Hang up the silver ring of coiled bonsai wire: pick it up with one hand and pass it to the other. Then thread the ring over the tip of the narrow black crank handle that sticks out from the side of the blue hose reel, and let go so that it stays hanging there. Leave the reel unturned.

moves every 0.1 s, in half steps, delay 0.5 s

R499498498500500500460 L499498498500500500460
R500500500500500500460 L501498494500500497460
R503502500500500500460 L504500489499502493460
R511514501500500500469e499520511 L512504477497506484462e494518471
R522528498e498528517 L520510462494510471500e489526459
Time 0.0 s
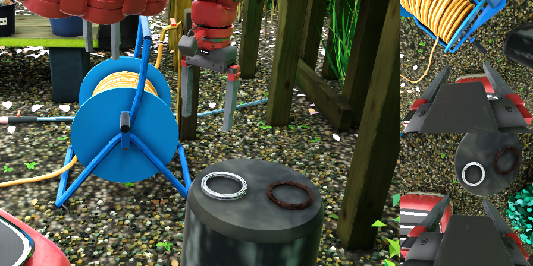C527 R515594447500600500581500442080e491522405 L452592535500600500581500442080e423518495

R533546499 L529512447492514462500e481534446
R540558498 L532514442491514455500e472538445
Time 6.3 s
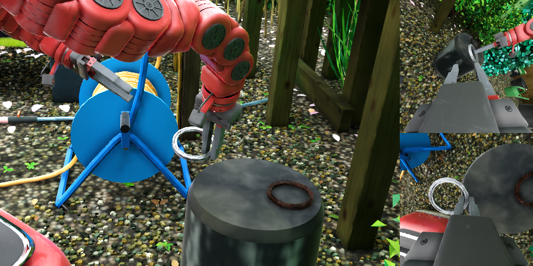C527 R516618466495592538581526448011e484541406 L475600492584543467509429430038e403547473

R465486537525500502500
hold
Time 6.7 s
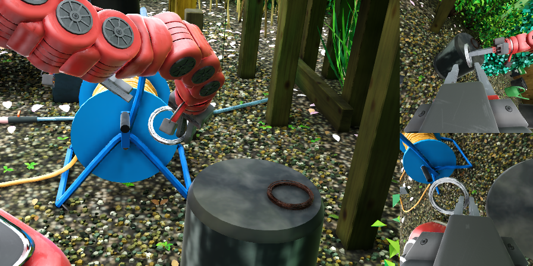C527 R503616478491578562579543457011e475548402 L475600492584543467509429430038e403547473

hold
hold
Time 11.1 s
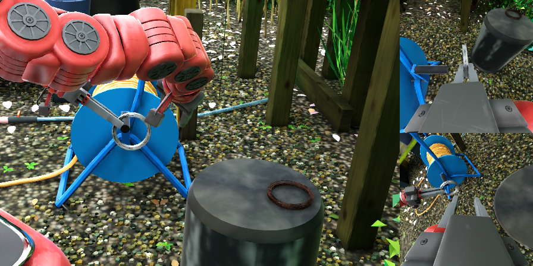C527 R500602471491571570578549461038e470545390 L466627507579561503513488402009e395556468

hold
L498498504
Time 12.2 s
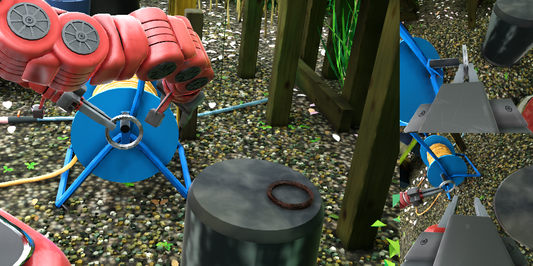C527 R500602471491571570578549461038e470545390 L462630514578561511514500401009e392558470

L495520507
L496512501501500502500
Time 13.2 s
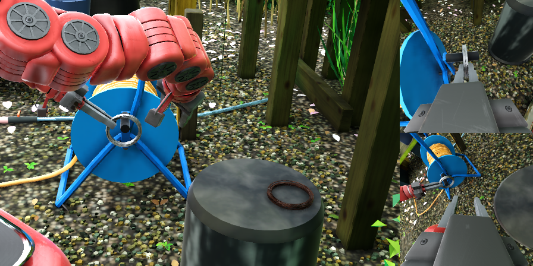C527 R500602471491571570578549461038e470545390 L460636526578562511514500401009e387558489

L497496500500500500510
L496494498
L487486497
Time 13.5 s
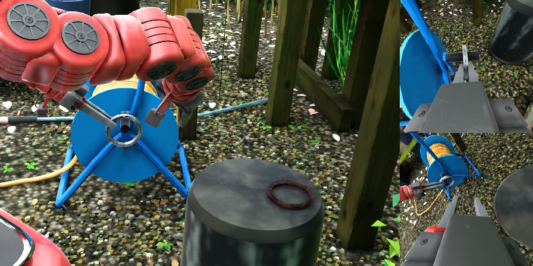C527 R500602471491571570578549461038e470545390 L460636526578562511514500401017e387558489

L473476496
L455464493
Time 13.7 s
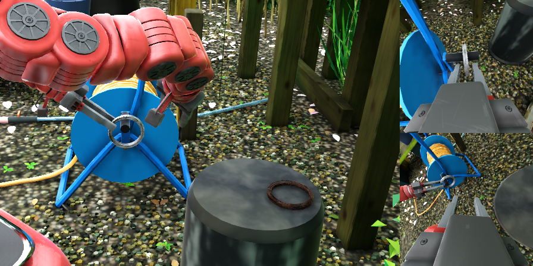C527 R500602471491571570578549461038e470545390 L460636526578562511514500401028e387558489

L437448493e495498431
L426442489e490494432
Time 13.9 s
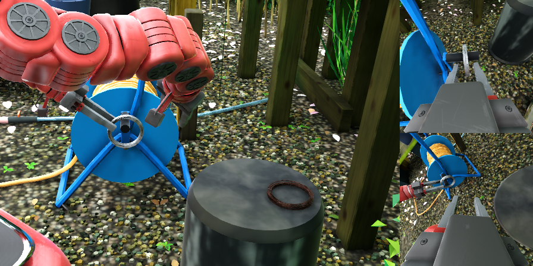C527 R500602471491571570578549461038e470545390 L460635526578562511514500401038e387558489

L423440492e488490445
L434452490
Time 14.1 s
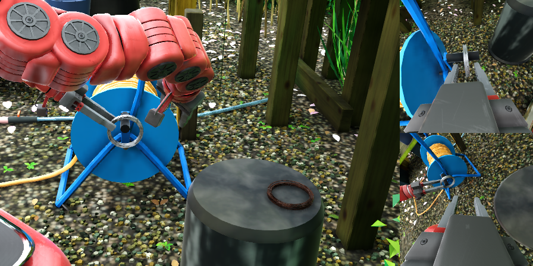C527 R500602471491571570578549461038e470545390 L459635526578562511514500401038e388558486

L455464493
L473478496
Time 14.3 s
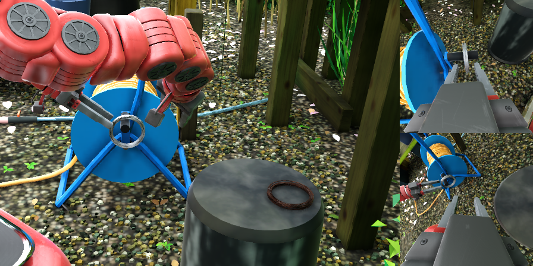C527 R500602471491571570578549461038e470545390 L456632526578562511514500401038e387558480

hold
hold
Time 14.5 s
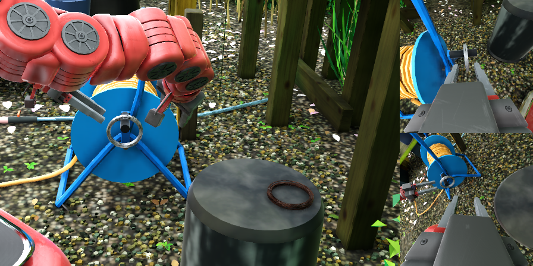C527 R500602471491571570578549461038e470545390 L450627524578562511514500401038e387558475

hold
hold
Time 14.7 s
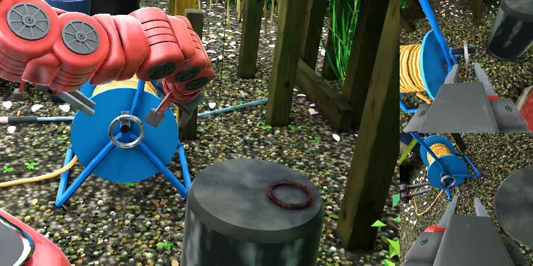C527 R500602471491571570578549461038e470545390 L445624524577562511514500401038e386557472

hold
hold
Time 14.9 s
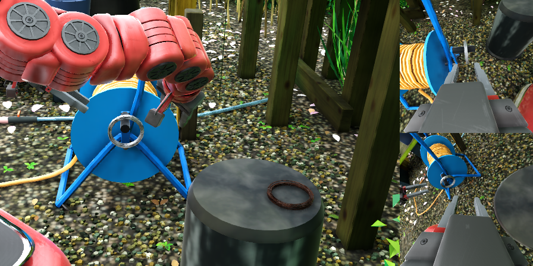C527 R500602471491571570578549461038e470545390 L443622524577562511514501401038e385557472

hold
hold
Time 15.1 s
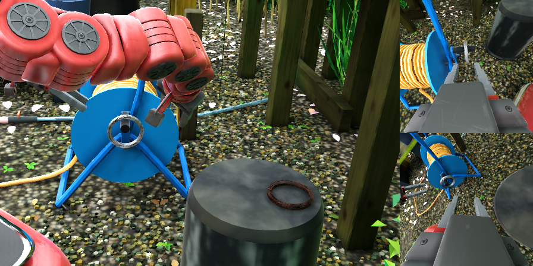C527 R500602471491571570578549461038e470545390 L443622523578562511514500401038e385557472

hold
hold
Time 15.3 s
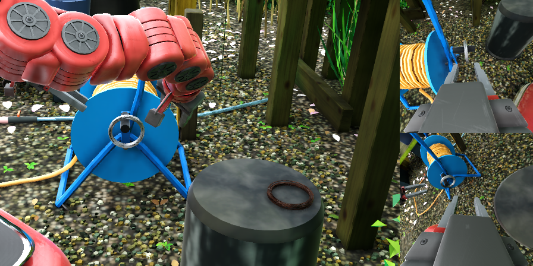C527 R500602471491571570578549461038e470545390 L443622523578562511514500401038e385557472

hold
hold
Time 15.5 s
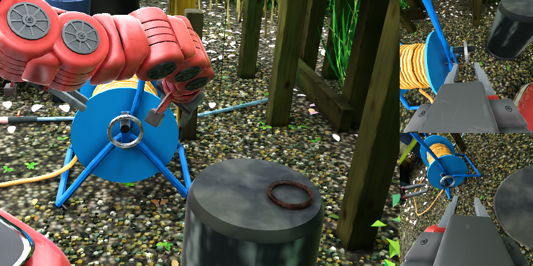C527 R500602471491571570578549461038e470545390 L443622523578562511514500401038e385557472

hold
hold
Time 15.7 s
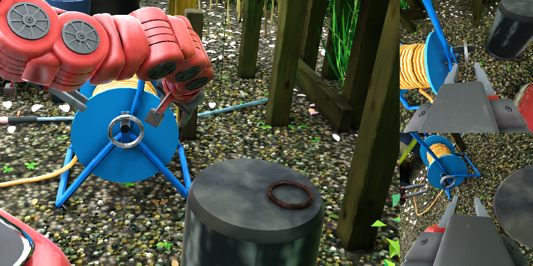C527 R500602471491571570578549461038e470545390 L443622523578562511514500401038e385557472

hold
hold
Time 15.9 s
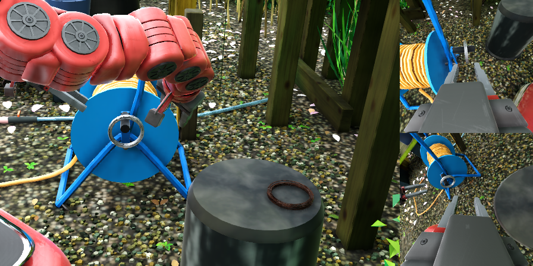C527 R500602471491571570578549461038e470545390 L443622523578562511514500401038e385557472

hold
hold
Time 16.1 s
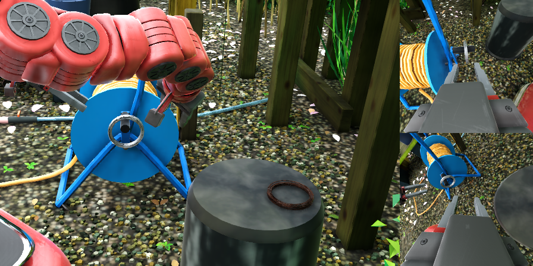C527 R500602471491571570578549461038e470545390 L443622523578562511514500401038e385557472

hold
hold
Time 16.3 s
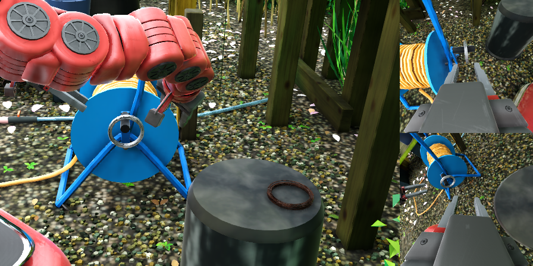C527 R500602471491571570578549461038e470545390 L443622523578562511514500401038e385557472

hold
hold
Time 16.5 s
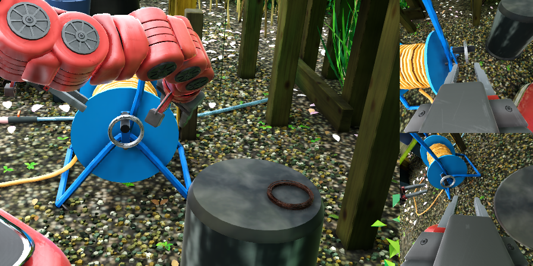C527 R500602471491571570578549461038e470545390 L443622523578562511514500401038e385557472

done
